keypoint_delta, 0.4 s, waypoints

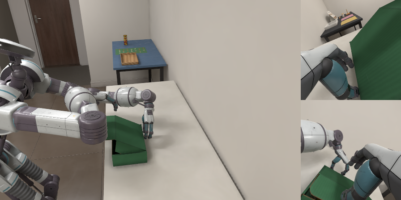R -286 764 1317, 36 93 5, 92 -37 12, 80, tips 21 8 153, 34 108 155, 9 108 155. L -56 965 1352, -15 98 -16, -26 11 96, 60, tips 22 -18 153, 34 -98 155, 9 -99 154. Base. Camera 1041, -1 47 88, 100 3 0

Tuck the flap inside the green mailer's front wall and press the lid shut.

R490544497495502499503499500t500501500i500500500m500500500 L500500500501500496499501505t500500500i500500500m500500500 B500500500
